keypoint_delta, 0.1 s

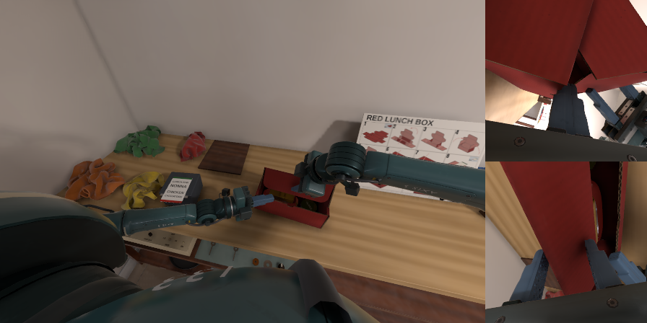R 174 388 340, -13 86 50, -30 45 -84, 45. L 90 452 320, 96 6 28, 3 -99 11, 0. Base. Head 20 42. Camera 1343, 0 67 74, 100 0 0

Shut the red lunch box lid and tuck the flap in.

R495528483506476520512488536 L500505500501505499500505498 B500500500 E500500
